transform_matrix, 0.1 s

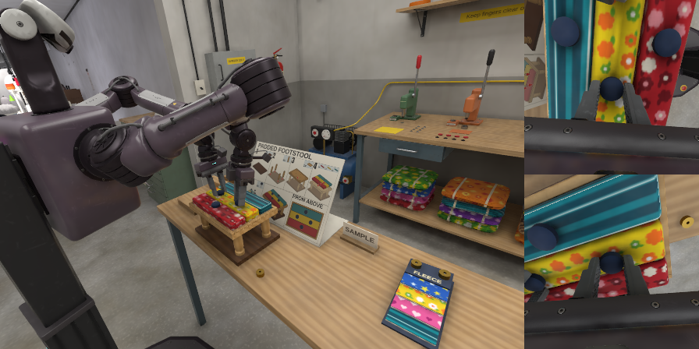R 378 -227 172, -17 10 -98, -49 -87 0, 28. L 408 -108 167, -4 -20 -98, -97 24 -1, 28. Base. Camera -173 -737 589, 74 54 -41, 55 -83 -10
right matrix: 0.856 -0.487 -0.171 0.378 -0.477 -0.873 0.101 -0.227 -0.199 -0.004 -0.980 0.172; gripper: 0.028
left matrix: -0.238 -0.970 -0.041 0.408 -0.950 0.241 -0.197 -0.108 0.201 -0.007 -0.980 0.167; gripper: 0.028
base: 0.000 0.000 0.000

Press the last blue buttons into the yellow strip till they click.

right matrix: 0.855 -0.488 -0.175 0.380 -0.477 -0.873 0.102 -0.228 -0.202 -0.004 -0.979 0.171; gripper: 0.015
left matrix: -0.238 -0.970 -0.044 0.408 -0.953 0.242 -0.182 -0.107 0.187 -0.002 -0.982 0.151; gripper: 0.015
